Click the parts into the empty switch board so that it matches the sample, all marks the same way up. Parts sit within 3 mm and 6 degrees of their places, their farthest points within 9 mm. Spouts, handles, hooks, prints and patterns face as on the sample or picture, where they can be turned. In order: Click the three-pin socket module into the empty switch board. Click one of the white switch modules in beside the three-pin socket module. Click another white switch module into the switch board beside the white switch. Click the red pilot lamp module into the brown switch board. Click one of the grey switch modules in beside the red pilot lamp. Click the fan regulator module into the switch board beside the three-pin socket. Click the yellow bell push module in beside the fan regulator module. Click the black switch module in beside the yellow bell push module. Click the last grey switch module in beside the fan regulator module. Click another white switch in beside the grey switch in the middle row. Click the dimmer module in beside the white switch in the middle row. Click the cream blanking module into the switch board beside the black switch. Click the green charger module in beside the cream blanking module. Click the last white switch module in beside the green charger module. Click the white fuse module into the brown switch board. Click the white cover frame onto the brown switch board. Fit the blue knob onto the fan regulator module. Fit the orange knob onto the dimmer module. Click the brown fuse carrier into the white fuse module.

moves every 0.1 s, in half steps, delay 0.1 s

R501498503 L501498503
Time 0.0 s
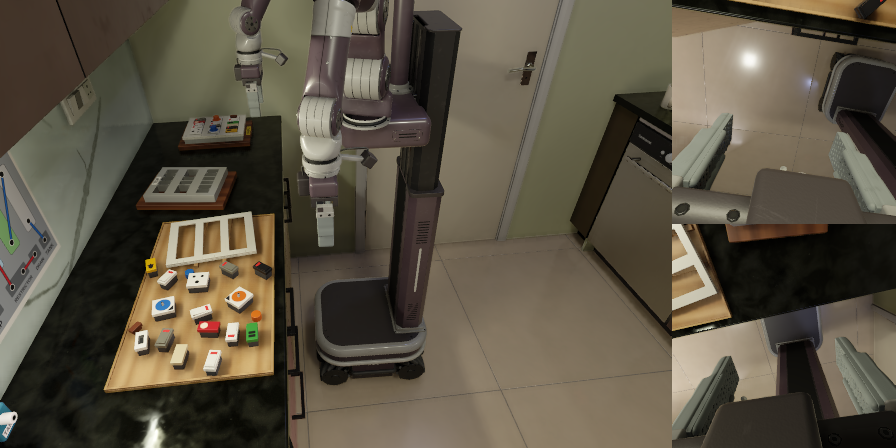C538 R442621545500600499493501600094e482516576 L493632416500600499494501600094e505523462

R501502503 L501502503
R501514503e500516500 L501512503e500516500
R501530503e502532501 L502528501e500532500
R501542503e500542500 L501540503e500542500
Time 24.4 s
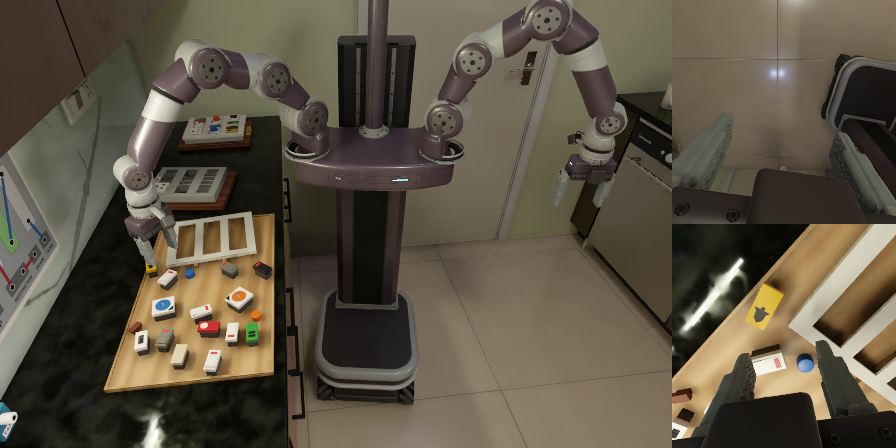C538 R392675442500600500543500590060e430571475 L655662476501600500400501507094e612553495

R509516475
R504512493498498500500
R500504498
hold
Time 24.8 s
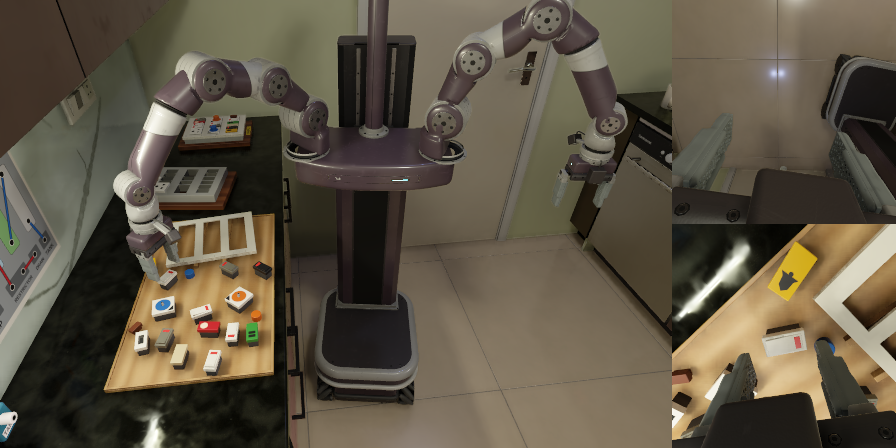C538 R394677437500600501539500592060e430574473 L655662476501600500400501507094e612553495

hold
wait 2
R499498504
hold
hold
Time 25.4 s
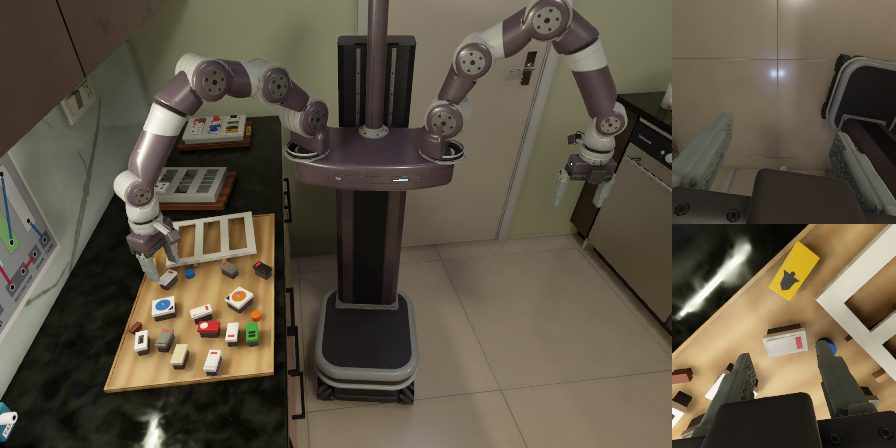C538 R393677437500600500539500592060e430574473 L655662476501600500400501507094e612553495

hold
R503512503
R505524503500498500500
R503530503
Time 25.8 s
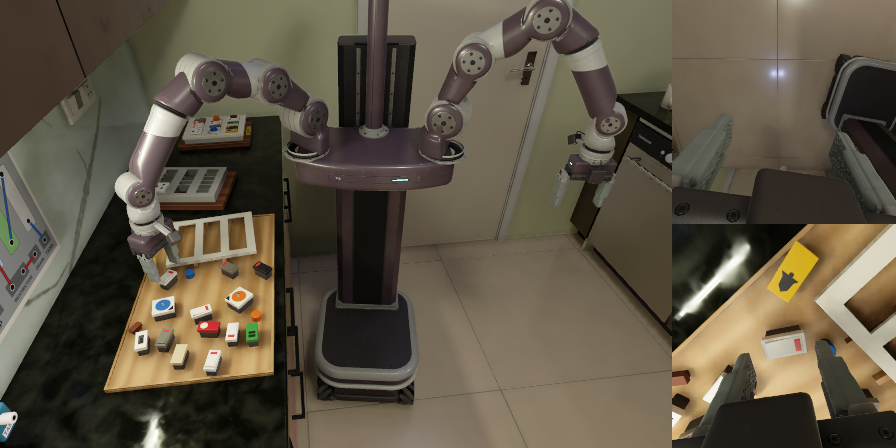C538 R394679437500600500539500592060e430574473 L655662476501600500400501507094e612553495

R502528502
R500518502
R500506502500500500460
R500500502500500500460
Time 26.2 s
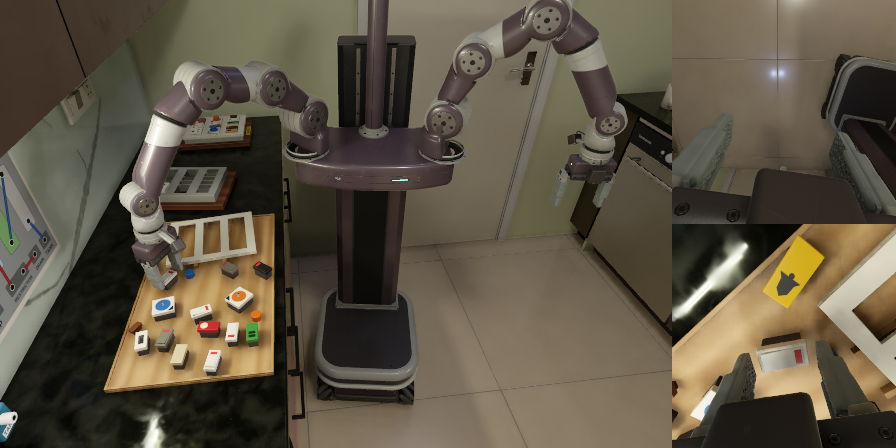C538 R394685437500600500538500592060e429578471 L655662476501600500400501507094e612553495

R500498502498500500460
hold
R502498502500500500500
R502498502500500500460
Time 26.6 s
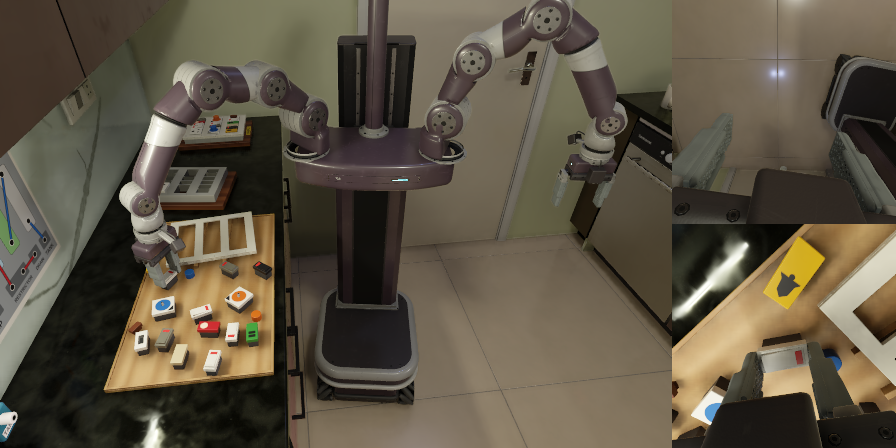C538 R394685437500600500538500592045e429578472 L655662476501600500400501507094e612553495

R500496500500500500490
R500480500500500500490
R500460502500500500490
R498438510500498500500
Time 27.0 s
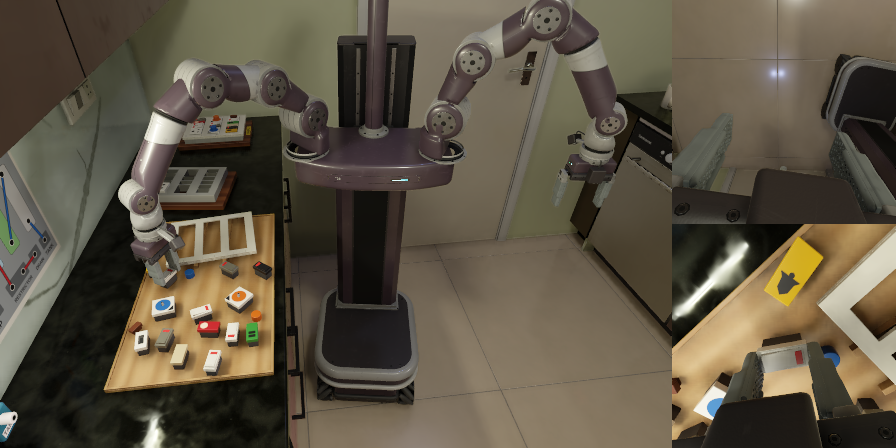C538 R394682437500600500538500592045e429577472 L655662476501600500400501507094e612553495

R495424523500496500500
R484438554500488498500
R474464582500476498500
R468486597500464498500
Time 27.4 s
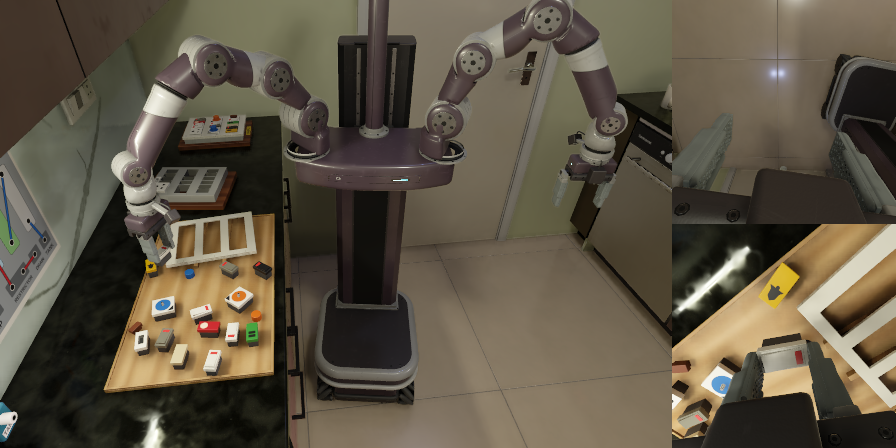C538 R391668448500600499529501596045e431566481 L655662476501600500400501507094e612553495

R468496601502452500500e479476549 Le500502500
R468498601502446500500
R467500601502442500500
R469500602500442500500
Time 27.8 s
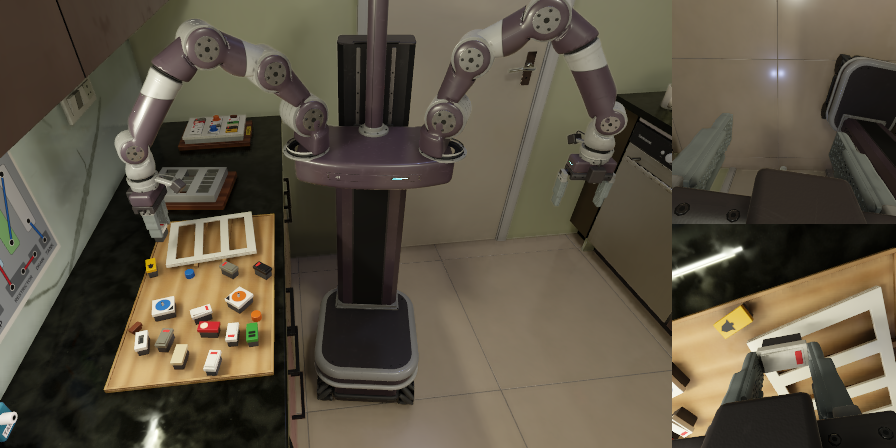C538 R384668467500600499496501600045e428562490 L655662476501600500400501507094e612553495

R469498602500442500500
R467500601502440500500
R467500601502440500500
R467500601502440500500
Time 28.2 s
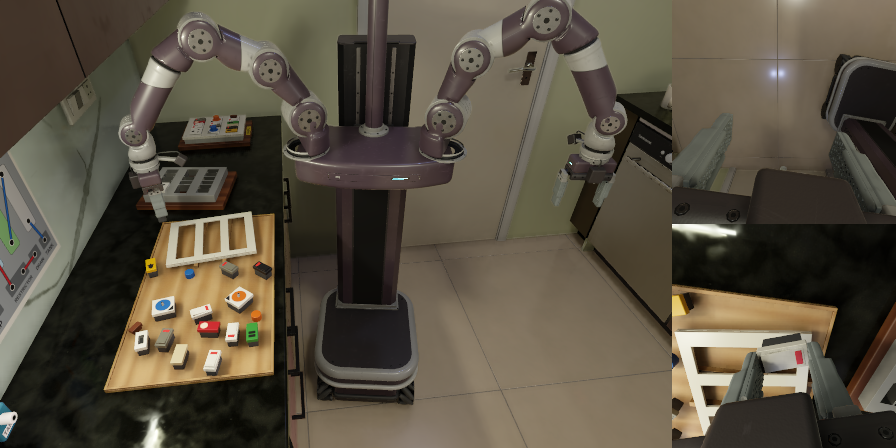C538 R376668491500600499448501586045e423561504 L655662477501600500400501507094e612553495

R467500601502442500500
R467500601502442500500
R470500600500440500500
R468500599500440500500
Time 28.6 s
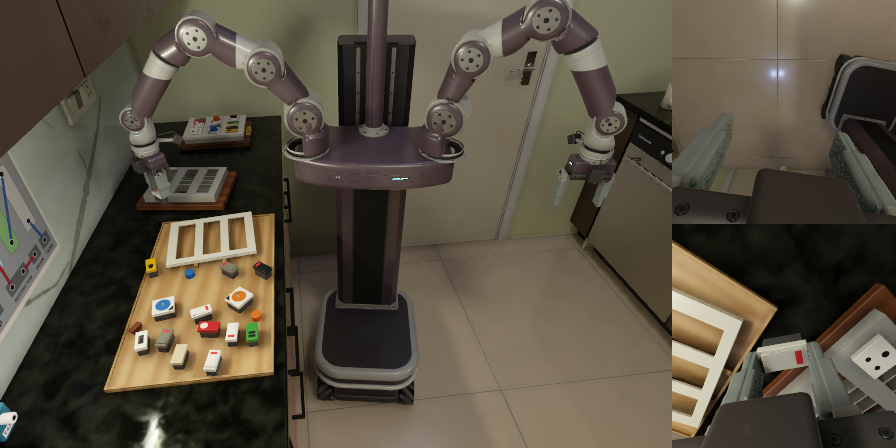C538 R370668510500600499420501560045e420562513 L655662477501600500400501507094e612553495

R467500601502442500500
R467500601502446500500
R468502599502450500500
R472506590502460502500
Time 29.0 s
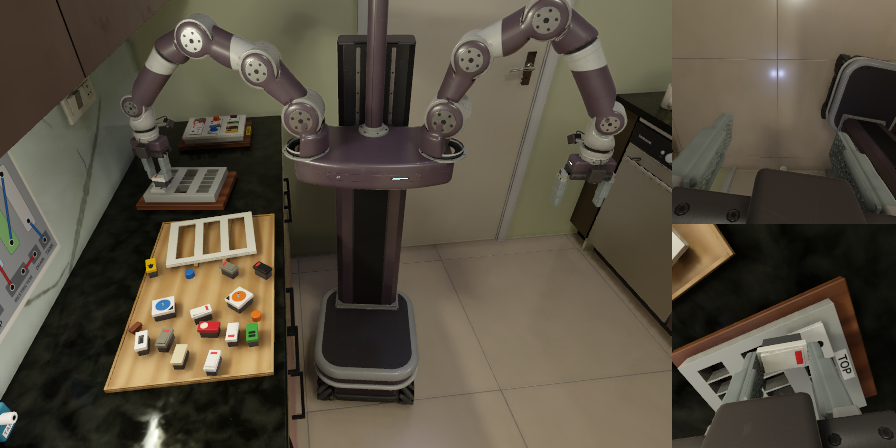C538 R363668532501600499402501521045e416566525 L655662477501600500400501507094e612553495

R477512575500470502500
R485516548500484500500
R492516525502494500500
R496510509
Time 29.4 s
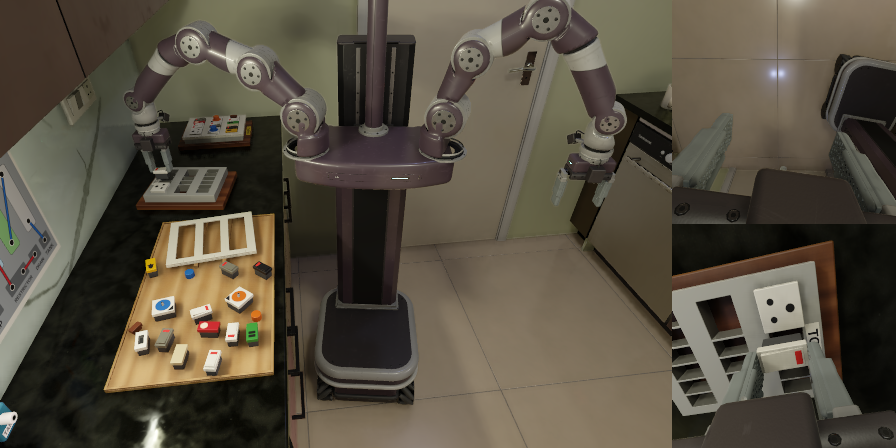C538 R359670546501600499400501503045e413572534 L655662477501600500400501507094e612553495

hold
hold
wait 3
R503500497
hold
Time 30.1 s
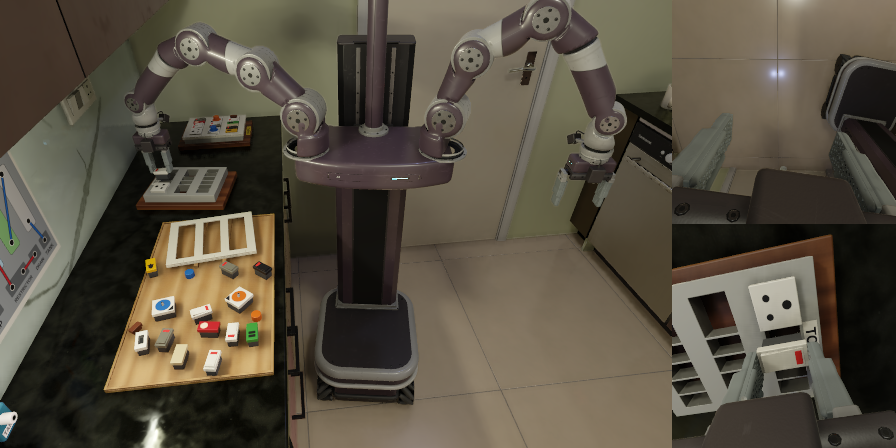C538 R358671546500600500400500503045e412573534 L655662477501600500400501507094e612553495

hold
hold
R500506498
R498516498500498500500
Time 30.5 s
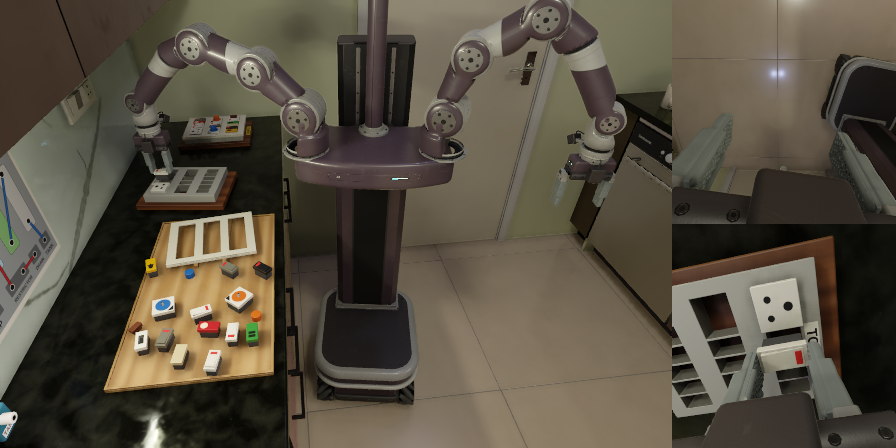C538 R358672546500600500400500503045e412574534 L655662477501600500400501507094e612553495

R498520498
R500518498
R502510498
hold
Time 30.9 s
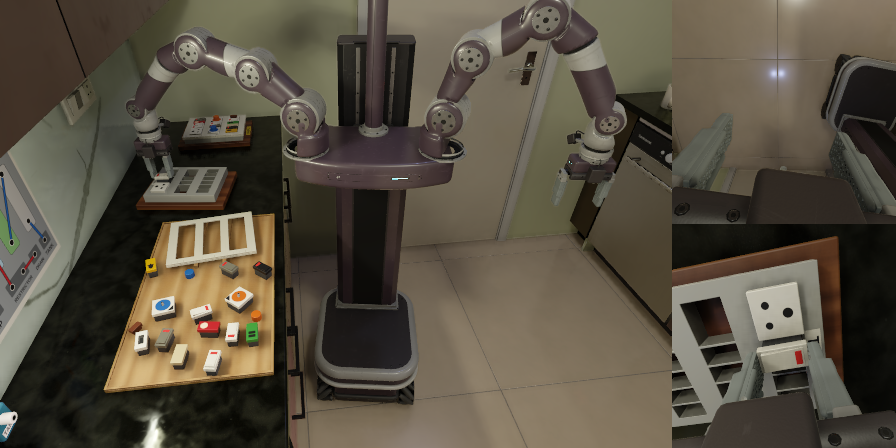C538 R358676546500600500400500502045e411576534 L655662477501600500400501507094e612553495

hold
R502508500
R502518500
R502526498
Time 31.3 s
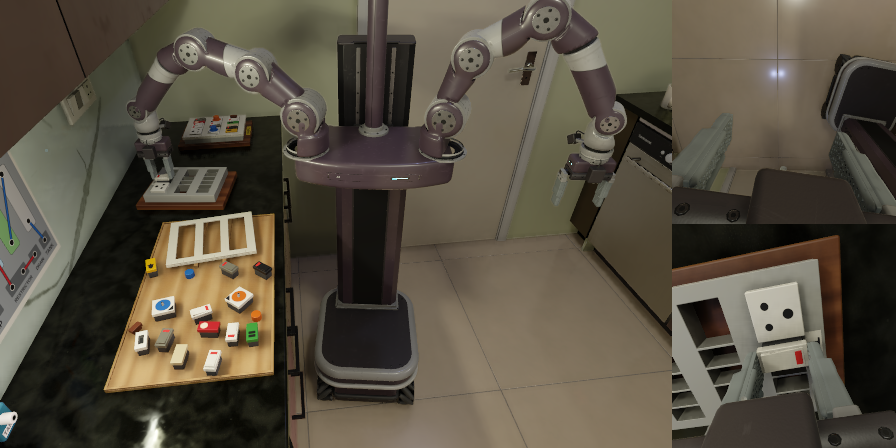C538 R358677546500600500400500502044e411576534 L655662477501600500400501507094e612553495

R502530498
R502530498
R502534498
R502526498
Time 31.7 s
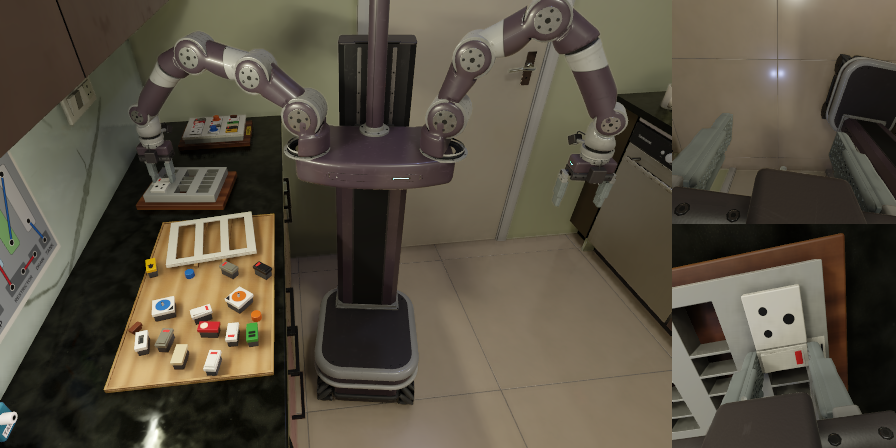C538 R358681546499600500400499502045e409579535 L655662477501600500400501507094e612553495

R500522498
R500510498
R500496498
R500494498
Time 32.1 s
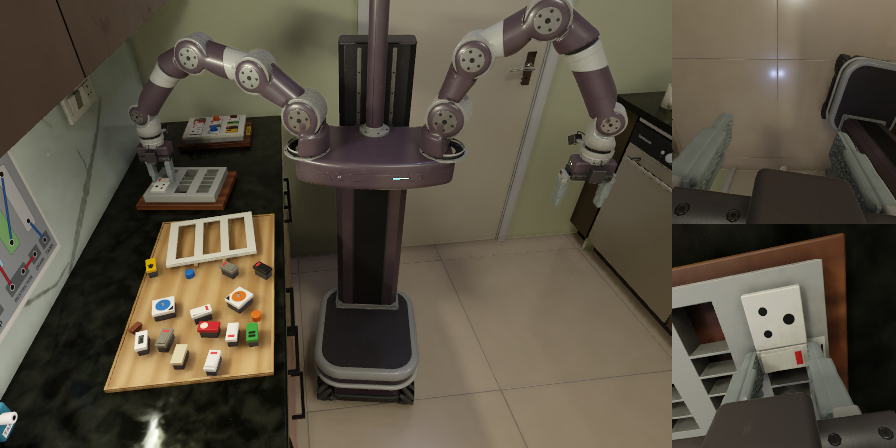C538 R358681546499600500400499502044e409579535 L655662477501600500400501507094e612553495

hold
hold
R502494498500500500510
R502494498500500500509
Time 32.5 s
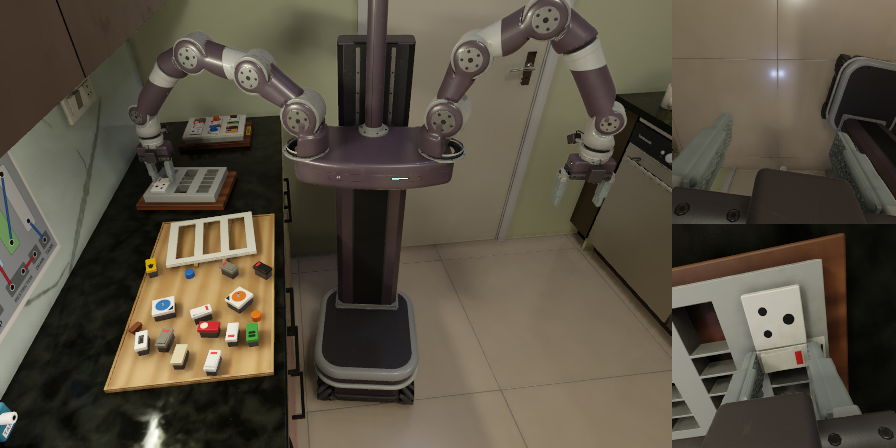C538 R358680546500600500400500502046e410579534 L655662477501600500400501507094e612553495

hold
R502498498
R500496498
R501482496
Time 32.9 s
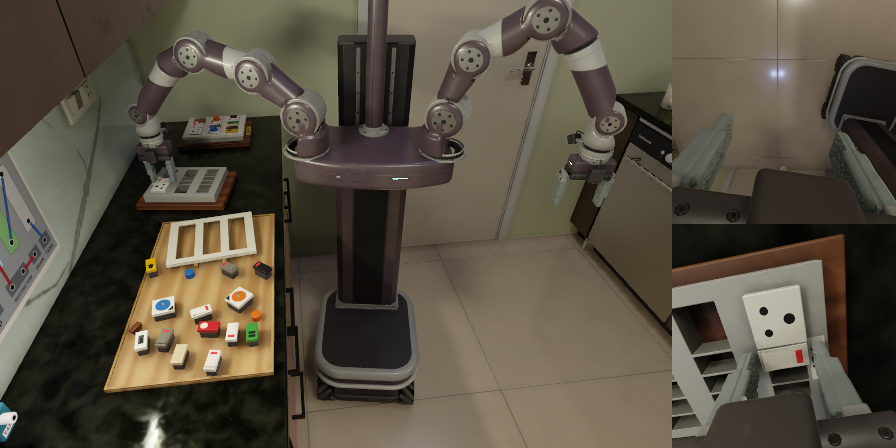C538 R358680546500600500400500502053e410578534 L655662477501600500400501507094e612553495

R506466489500502500506
R525468459500504500500
R541480427500506500500
R549490408500510500500
